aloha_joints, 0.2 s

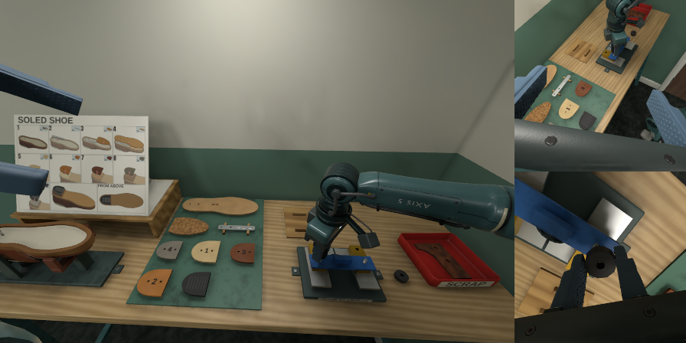R joints 90 27 -97 99 -92 83 -163, 447 -73 108, 1 0 -100, -83 56 -1, 31. L joints 42 80 33 134 -50 89 4, 244 237 466, 56 -61 -56, -82 -53 -23, 110. Torso joints 463. Base. Camera 117 18 532, 83 17 -54, 21 -98 0
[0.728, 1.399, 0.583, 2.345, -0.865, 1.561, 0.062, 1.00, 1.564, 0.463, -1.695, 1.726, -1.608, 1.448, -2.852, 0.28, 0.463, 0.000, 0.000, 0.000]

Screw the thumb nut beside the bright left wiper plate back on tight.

[0.729, 1.400, 0.583, 2.345, -0.865, 1.562, 0.062, 1.00, 1.551, 0.469, -1.703, 1.716, -1.621, 1.434, -2.891, 0.00, 0.463, 0.000, 0.000, 0.000]
